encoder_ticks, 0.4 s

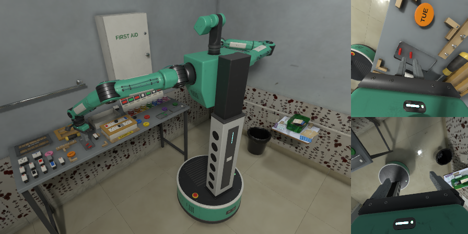R joints 105 79 -94 131 -81 97 -127, 404 -361 1076, 0 0 -100, -1 -100 0, 110. L joints 56 93 -91 67 -72 59 -91, 334 830 822, 0 -1 -100, 87 50 0, 19. Torso joints 655. Base. Camera -867 780 1605, 75 -40 -53, -49 -87 -3
3245,2952,982,3540,1128,3147,598,110,2685,3111,1014,2816,1224,2720,1009,19,655,0,0,2048

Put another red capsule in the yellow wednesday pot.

3245,2952,982,3540,1128,3147,598,110,2673,3097,1009,2802,1227,2705,1084,19,655,0,0,2048
